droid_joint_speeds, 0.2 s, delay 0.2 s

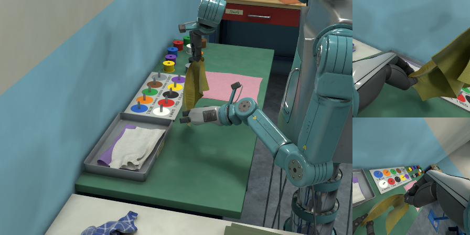R joints 118 13 -115 108 93 -103 155, 422 -133 285, -1 -7 -100, 36 -93 6, 0, tips 14 37 124, 21 43 123, 4 48 125. L joints 6 4 -53 102 -47 -52 125, 429 -65 106, 52 -69 -51, -81 -58 -4, 0, tips 17 -41 122, 21 -55 125, 5 -55 124. Torso joints 390. Base. Camera 229 1361 917, 15 -86 -49, -98 -18 2

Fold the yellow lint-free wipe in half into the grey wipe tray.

[0.02, 0.03, -0.06, 0.18, -0.20, 0.14, -0.12, 1.00, 0.000, 0.000, 0.000, 0.000, 0.000, 0.000, 0.000, 0.000, 0.000, 0.11, 0.21, -0.01, 0.27, 0.37, -0.20, -0.46, 1.00, 0.000, 0.000, 0.000, 0.000, 0.000, 0.000, 0.000, 0.000, 0.000, -0.002, 0.000, 0.000, 0.00]
